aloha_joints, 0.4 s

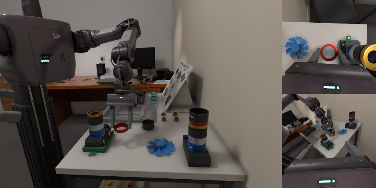R joints -40 61 53 117 -72 46 -130, 372 -291 1055, 28 89 -35, 90 -36 -22, 110. L joints 104 25 -120 104 -41 4 -83, 476 -7 887, 11 -37 -92, -95 -31 1, 57. Torso joints 718. Base. Camera 807 -462 1166, -45 85 -27, 89 45 -4
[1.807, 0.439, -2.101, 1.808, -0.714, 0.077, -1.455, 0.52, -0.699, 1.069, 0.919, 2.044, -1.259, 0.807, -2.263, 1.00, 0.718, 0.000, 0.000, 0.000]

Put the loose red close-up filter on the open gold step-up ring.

[1.937, 0.474, -1.998, 1.977, -0.870, 0.005, -1.044, 0.48, -0.700, 1.070, 0.918, 2.043, -1.258, 0.806, -2.264, 1.00, 0.719, 0.000, 0.000, 0.000]
